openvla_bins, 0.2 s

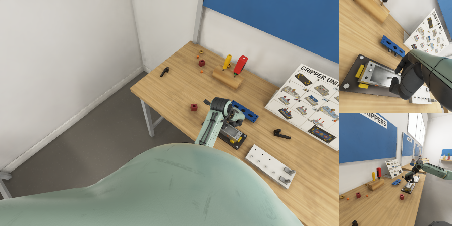R 321 69 910, 5 68 73, 86 -39 31, 5, tips 22 39 129, 24 73 130, 7 53 89, -13 48 79. Base. Camera 887, 0 -51 -86

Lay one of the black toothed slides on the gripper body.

139 124 121 128 130 131 11 128 128 128 128 128 128 128 128 128 128 128 128 128 128 128
